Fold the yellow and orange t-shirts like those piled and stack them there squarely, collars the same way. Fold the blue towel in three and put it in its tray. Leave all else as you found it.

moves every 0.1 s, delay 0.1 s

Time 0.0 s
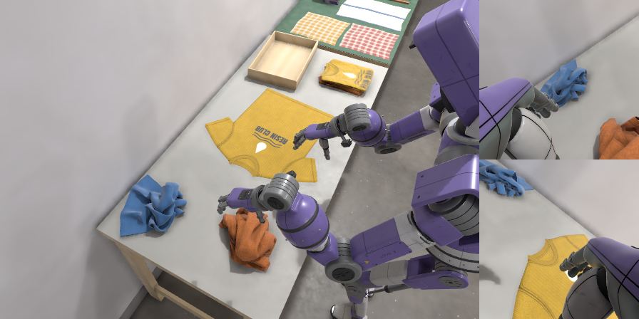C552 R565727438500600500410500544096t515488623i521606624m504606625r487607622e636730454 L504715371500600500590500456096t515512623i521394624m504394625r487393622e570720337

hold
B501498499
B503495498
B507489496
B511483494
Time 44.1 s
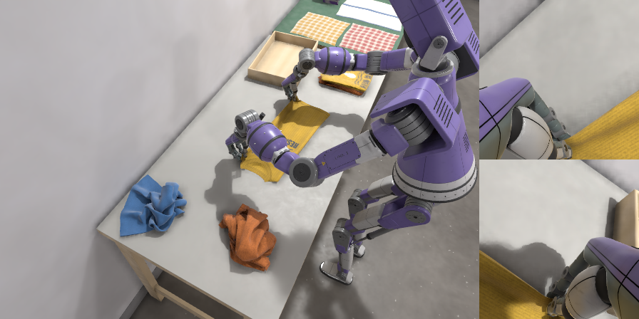C552 R565766553528594480424534554000t516540625i522553626m502547624r488547622e645710543 L505766468528594480576466445000t516464625i521449626m504451625r488453622e555712405

hold
Rt506546472i495469483 Lt506455475i497528485
Rt503532483i497481491m502498497r499508501 Lt503469485i498516492m500502496r499492501
Rt500500497i499508500m501517502r497523502 Lt500499498i500491500m500483501r499478502
Rt499476500i499522500m500530502r499527501 Lt499522500i499475500m500471500r499470500
Rt499469500i499526498m501525501r500525499 Lt499528500i499475499m501475500r501479499
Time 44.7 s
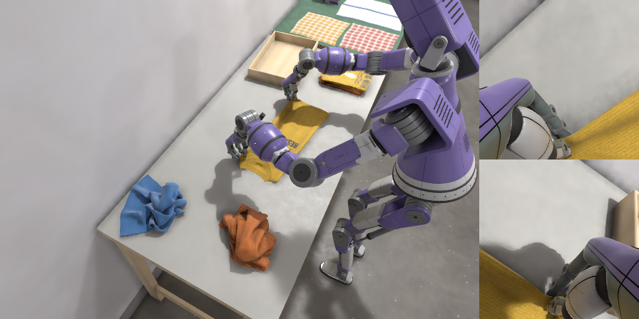C552 R565766553528594480424534555023t515530624i522566627m503569626r486571623e645710543 L505766468528594480576466445026t515472624i521434626m504429626r487428623e555712405

Ri499522498m501519500r502513498 Li499477498m500483499
Rt500490500i499509499m501508500r501507499 Lt500509500i500490499m500494500r501494499
Lt500501500i500497500m500499500
Rr500501500
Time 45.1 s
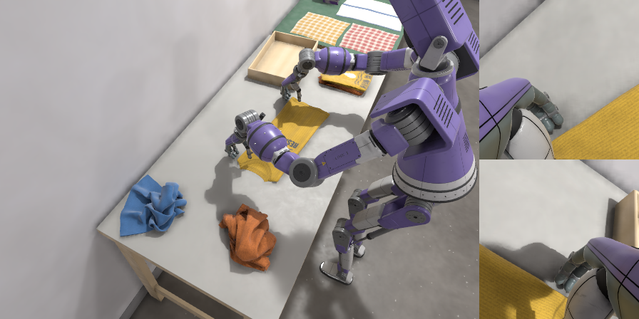C552 R565766553528594480424534555053t515512624i521581625m504581626r487581622e645710543 L505766468528594480576466445054t515488624i521419625m504419625r488421622e555712405

Rt500501500
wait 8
L500499500
R500495500501500501500 L500495500501500501500
R500489500502500503500 L500490500501500503500
R501483500503500504500 L501484499502500504500
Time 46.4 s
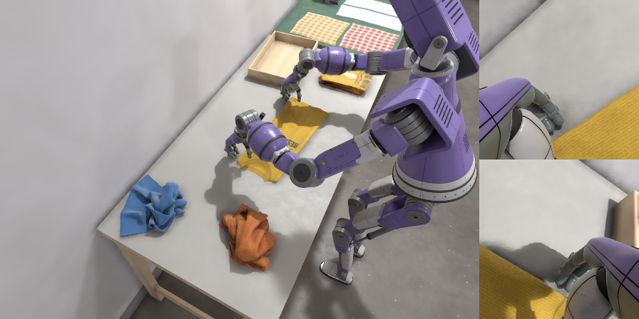C552 R565763553526595481423532555052t515513624i521581625m504581626r487581622e647710544 L505763468526595481577468445053t515487624i521420625m504420625r488420622e555712403

R501479500503499505500 L501478499504499505500
R501476499503497506500 L501475499505497506500
R501476499502493506500 L503476499504496506500
R500477498501490506500 L505477500504495505500
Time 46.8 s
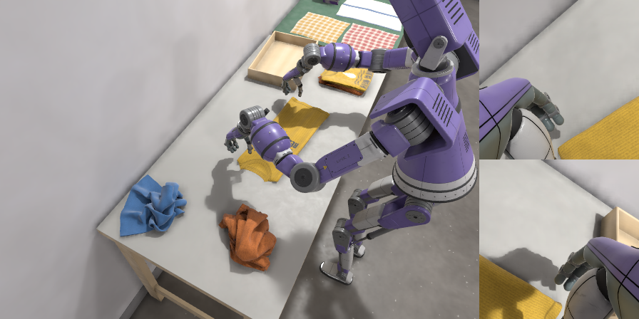C552 R565755553519597486419524554052t515513624i521581625m504581626r487581622e651708546 L505755468519597487581477446053t515487624i521420625m504420625r488420622e555712398

R500478498500489506500 L508479501504493504500
R499479497500489506500 L511479502504493504500
R499479497500489506500 L514479503503493504500
R498480496500489506500 L517481503503493504500
